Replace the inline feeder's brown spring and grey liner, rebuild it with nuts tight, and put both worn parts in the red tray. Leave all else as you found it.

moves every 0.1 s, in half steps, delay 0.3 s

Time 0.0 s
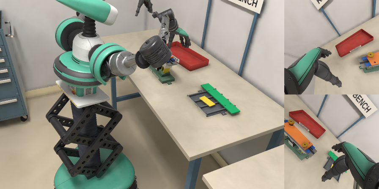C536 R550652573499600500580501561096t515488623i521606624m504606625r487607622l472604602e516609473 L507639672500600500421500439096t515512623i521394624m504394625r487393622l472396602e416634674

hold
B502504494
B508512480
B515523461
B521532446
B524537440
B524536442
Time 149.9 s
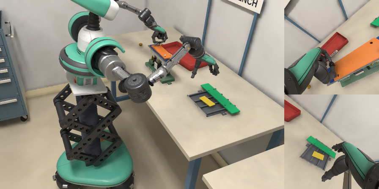C536 R581669534500600500591500541096t515488623i521606624m504606625r487607622l472604602e500648468 L532678642499600500409499459007t518469606i518438608m507455565r490459558l478459552e450630694

L484496602e431518532
L483508611e426526531
L484516612e431528526
L485518610
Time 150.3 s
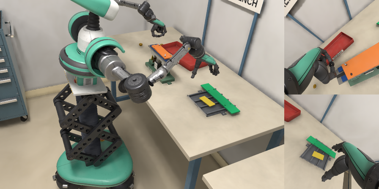C536 R581669534500600500591500541096t515488623i521606624m504606625r487607622l472604602e500648468 L531672654499600500409499459007t518469606i518438608m507455565r490459558l478459552e443630697

L484524608
L484530608
L484530608
L484534606
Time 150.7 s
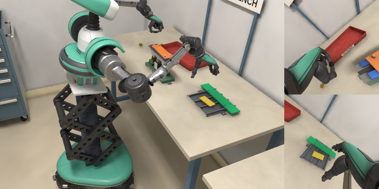C536 R581669534500600500591500541096t515488623i521606624m504606625r487607622l472604602e500648468 L527676677499600500409499459007t518469606i518438608m507455565r490459558l478459552e429635702

L486538605501498497500
L485542604e471514502
L485544604
L486544601
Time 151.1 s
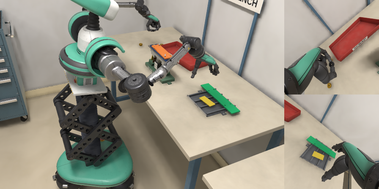C536 R581669534500600500591500541096t515488623i521606624m504606625r487607622l472604602e500648468 L524682700499600500409499459007t518469606i518438608m507455565r490459558l478459552e419641704

L487552598500500500500
L488558594
L486562590
L489570585
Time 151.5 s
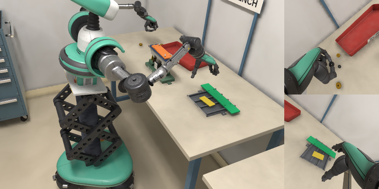C536 R581669534500600500591500541096t515488623i521606624m504606625r487607622l472604602e500648468 L521692721500600500409500459007t518469606i518438608m507455565r490459558l478459552e414644704

L490578576
L492588560499500498500e526516501
L495590544
L496574525
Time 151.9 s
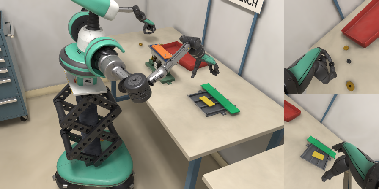C536 R581669534500600500591500541096t515488623i521606624m504606625r487607622l472604602e500648468 L518706739499600500409499459007t518469606i518438608m507455565r490459558l478459552e415648705

L498554507
L500532500
L500518500
hold
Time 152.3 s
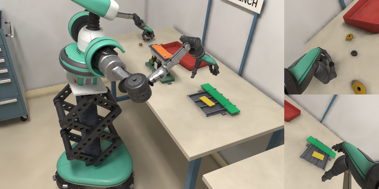C536 R581669534500600500591500541096t515488623i521606624m504606625r487607622l472604602e500648468 L517722748500600499409500459007t518469606i518438608m507455565r490459558l478459552e420652705

hold
hold
hold
hold
Li500502499
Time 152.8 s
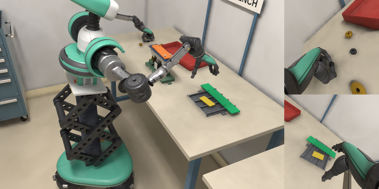C536 R581669534500600500591500541096t515488623i521606624m504606625r487607622l472604602e500648468 L517725748501600500409501459007t518469606i518438607m507455565r490459558l478459552e421653704

Lt500501500i500501500
L500502500i500499500
L500498500t500502500i500498500
L499486498t500503500i500497500
L499468498t500503500i500497500
L500448496t499505500i499495500m500501504r500500502l500501502
L500436489m500501506r500502503l500500503
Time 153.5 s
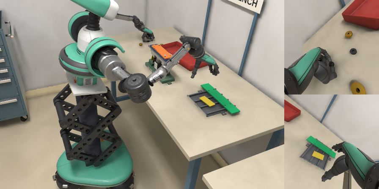C536 R581669534500600500591500541096t515488623i521606624m504606625r487607622l472604602e500648468 L517725748500600500409500459009t518470606i518437607m507455565r490459558l478459552e421653704

L502422471m500500506r500501506l500502505
L505414451m500500505l500500503
L509414433m500500504e478474499
L511424419501500502500r500500502l500500502
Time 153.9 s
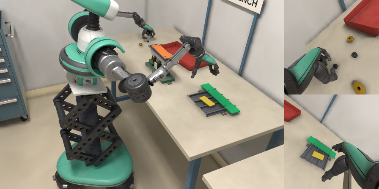C536 R581669534500600500591500541096t515488623i521606624m504606625r487607622l472604602e500648468 L517716747500600500409500459016t517475606i517432607m507456568r490459560l478459554e419651705

L512434412r500500502
L513442408
L514448405l501501502
L515450401l501501501
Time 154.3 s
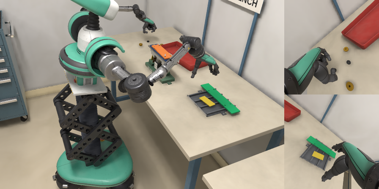C536 R581669534500600500591500541096t515488623i521606624m504606625r487607622l472604602e500647468 L519699734500600500409500459017t517476606i517431607m507456574r490460564l478460557e414646704

L516456398
L516458398e523478500
L516462398e529474498
L515464396
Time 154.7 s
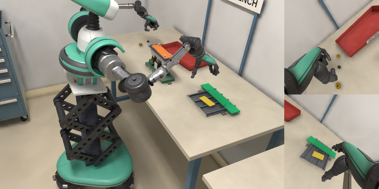C536 R581669534500600500591500541096t515488623i521606624m504606625r487607622l472604602e500647468 L522688714500600500409500459017t517476606i517431607m507456574r490460566l479461559e414644704

L514466395
L514468395
L514470395
L516474394e558466483
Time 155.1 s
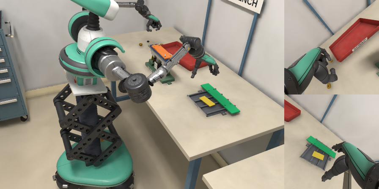C536 R581669534500600500591500541096t515488623i521606624m504606625r487607622l472604602e500648468 L525680693500600500409500459017t517476606i517431607m507456574r490460566l479461559e420640704

L516476394
L516478394
L516480392
L516482392e571466461
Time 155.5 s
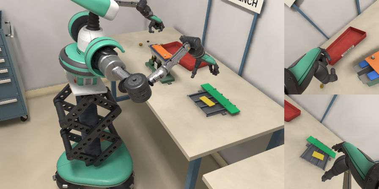C536 R581669534500600500591500541096t515488623i521606624m504606625r487607622l472604602e500648468 L529674671500600500409500459017t517476606i517431607m507456574r490460566l479461559e431634702

L516486392
L516490392
L514498395
L513508403e565482444
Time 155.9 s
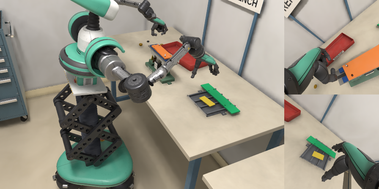C536 R581669534500600500591500541096t515488623i521606624m504606625r487607622l472604602e500648468 L532670649500600500409500459017t517476606i517431607m507456574r490460566l479461559e445628695

L509520433
L506526464500500500500
L501524487
L501516497
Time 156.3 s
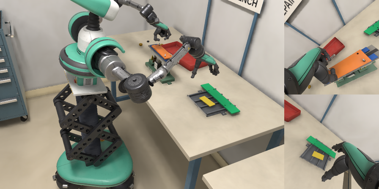C536 R581669534500600500591500541096t515488623i521606624m504606625r487607622l472604602e500648468 L535669627500600500409500459017t517476606i517431607m507456574r490460566l479461559e460623685

hold
hold
hold
L498500501
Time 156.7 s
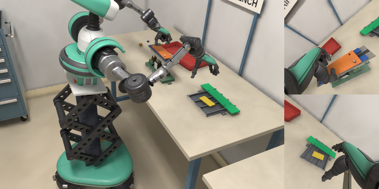C536 R581669534500600500591500541096t515488623i521606624m504606625r487607622l472604602e500648468 L536674622500600500409500459017t517476606i517431607m507456574r490460566l479461559e463624682

hold
hold
hold
Li500499501
Lt500502504i499496506m499500504
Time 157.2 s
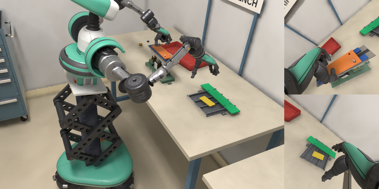C536 R581669534500600500591500541096t515488623i521606624m504606625r487607622l472604602e500648468 L536674623500600500409500459017t517476606i517431607m507456574r490460566l479461559e463624682

Lt501511514i500485515m499496522
Lt502524517i501472516m498474543
Lt501531512i506471510m499448545
Lt498524504i506481502m499445527
Lt497512500i506492499m503464507
Lt497505499m502483500
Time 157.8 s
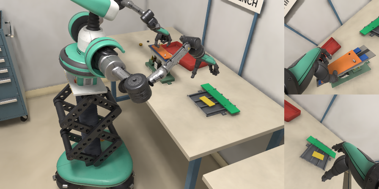C536 R581669534500600500591500541096t515488623i521606624m504606625r487607622l472604602e500648468 L536674623500600500409500459039t518487619i516414623m505452598r490460566l479461559e463624682

Li501499500
Lm500497500
Lt500497501i500503501m500502500
L500504500t500491501i500510501m500509499
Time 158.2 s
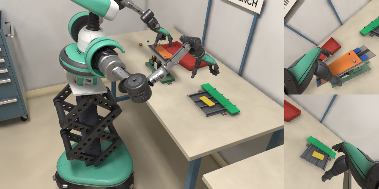C536 R581669534500600500591500541096t515488623i521606624m504606625r487607622l472604602e500648468 L536674623500600500409500459096t516511623i524396625m506397625r490460566l479461559e463624682

L500508500t500489501i500514501m500511500
L500510500500502500500t500488501i500511500m500511500
L501510502t500492500
L501512502i500499500m500503500r500500499
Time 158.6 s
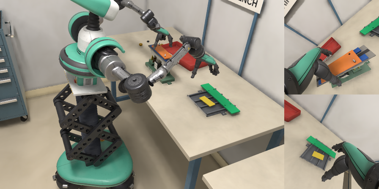C536 R581669534500600500591500541096t515488623i521606624m504606625r487607622l472604602e500648468 L536674623500600500409500459095t515508624i524399626m506397626r490460566l479461559e463624682

L500514500t500500499i500501500m500502500r499500500
L500520500t500497500i500503500m500505500
L500524500r500500501
L498520501t500498500i500499500m500501500
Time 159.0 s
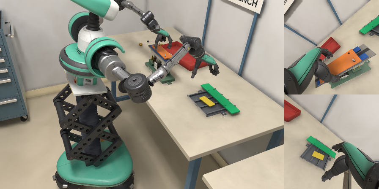C536 R581669534500600500591500541096t515488623i521606624m504606625r487607622l472604602e500648468 L536677623500600500408500460073t515496625i524409626m506408626r490460566l479461559e464625682

L498512501t500494500i500501500m500501500r500500499l500500499
L500504500t500499500r500500499l501500500
Lt500498500i500501500m500503500
Lt500502500i500501500m500501500r500500501l500500501
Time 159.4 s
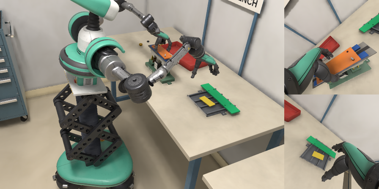C536 R581669534500600500591500541096t515488623i521606624m504606625r487607622l472604602e500648468 L536681623500600500408500460067t515494625i524412626m506412626r490460566l479461559e464627683

hold
Lt500498500m500503500
Lt500496500i500503500m500505500
Lm500505500
Lt499496500i500504500m500505500
Lt499496500i500504500m500505500
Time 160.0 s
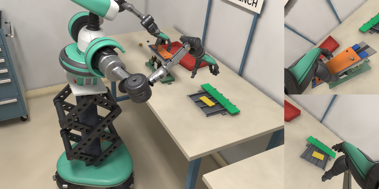C536 R581669534500600500591500541096t515488623i521606624m504606625r487607622l472604602e500648468 L536682623500600500408500460064t515492624i524413626m506414626r490460566l478461560e464628683

Lt500501500i500504500m500505500
Li500504500m500500499
Li500505500
Li500505500
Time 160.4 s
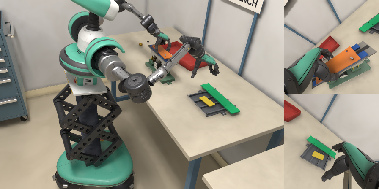C536 R581669534500600500591500541096t515488623i521606624m504606625r487607622l472604602e500648468 L536682623500600500408500460055t515489625i524417626m506420626r490460566l478461560e464628683

Li500501500
Lt500492500i500503500m500503500r500500499l501500499
Lt501484499i499506499m500507499r500500497l501500497
Lt501480497i499509498m500509498
Li499510498r500500497l501500497
Lt501481497i499512498m500510498r500500497l501500497
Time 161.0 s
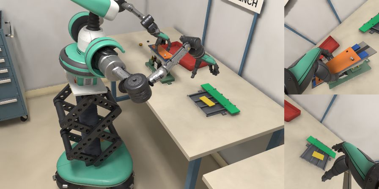C536 R581669534500600500591500541096t515488623i521606624m504606625r487607622l472604602e500648468 L537682623500600500408500460054t515490625i524421626m506420625r490460566l479461560e464628683

Lr500500497
Lr500500497l500500498
L498496501r500500497l500500498
L498486501
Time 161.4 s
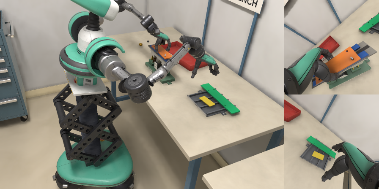C536 R581669534500600500591500541096t515488623i521606624m504606625r487607622l472604602e500648468 L536682623500600500408500460051t515488624i523422625m506422625r490460562l479461555e464628683

L500476500r500499498l500499498
L500468500e496482495
L499466498
L497468499r500499499l500499499
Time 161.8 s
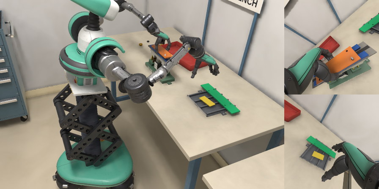C536 R581669534500600500591500541096t515488623i521606624m504606625r487607622l472604602e500648468 L536680623500600500408500460051t515488624i523422625m506422625r490460559l479461553e464627683

L498476501
L501486502
Lr499499499l500499499
hold
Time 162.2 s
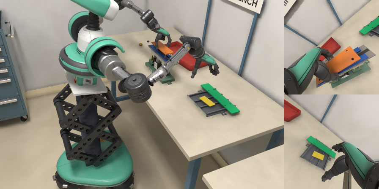C536 R581669534500600500591500541096t515488623i521606624m504606625r487607622l472604602e500648468 L536674623500600500408500460051t515488624i523422625m506422625r490459557l478459552e463624682

hold
Lr500499499
L498496501
L500484504
L497470514
L494468547
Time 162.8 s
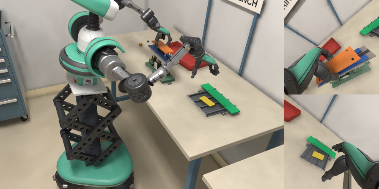C536 R581669534500600500591500541096t515488623i521606624m504606625r487607622l472604602e500648468 L536673623500600500408500460051t515488624i523422625m506422625r490458556l478458551e463624682

L489474581e446502543
L486486605e432512553
L485496614e426520553
L483506617e426528548
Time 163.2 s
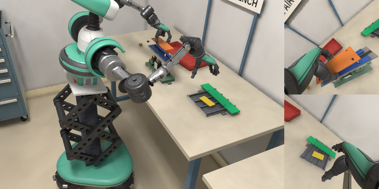C536 R581669534500600500591500541096t515488623i521606624m504606625r487607622l472604602e500648468 L536669627500600500408500460051t515488624i523422625m506422625r490457556l478458550e460623684

L485510614e428530541
L486512614e432534536
L486518614e436530528
L486520614
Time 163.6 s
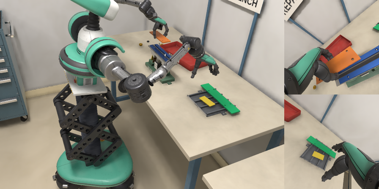C536 R581669534500600500591500541096t515488623i521606624m504606625r487607622l472604602e500648468 L533668649500600500408500460051t515488624i523422625m506422625r490457556l478458550e445627695

L486526612
L485528610
L487532609
L487536609
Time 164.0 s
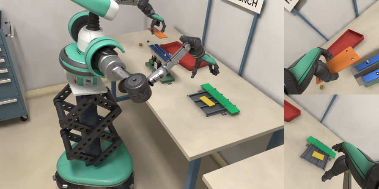C536 R581669534500600500591500541096t515488623i521606624m504606625r487607622l472604602e500648468 L530671673500600500408500460051t515488624i523422625m506422625r490457556l478458550e431633701

L486540607e462520506
L486544605499498498500e467514504
L487548603
L487556598
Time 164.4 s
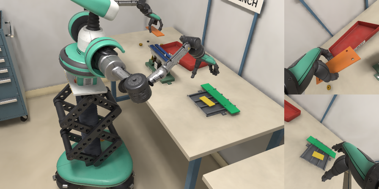C536 R581669534500600500591500541096t515488623i521606624m504606625r487607622l472604602e500648468 L527678696499600500408499460051t515488624i523422625m506422625r490457556l478458550e422640704

L490564593
L489574587
L490582578
L492590560
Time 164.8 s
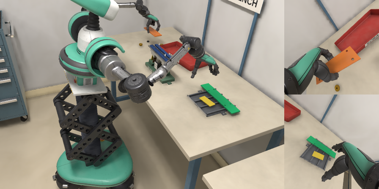C536 R581669534500600500591500541096t515488623i521606624m504606625r487607622l472604602e500648468 L524689717500600499409500459051t515488624i523422625m506422625r490457556l478458550e417643704

L496594542
L498580522
L498558507i500510499e508508499
L500534500
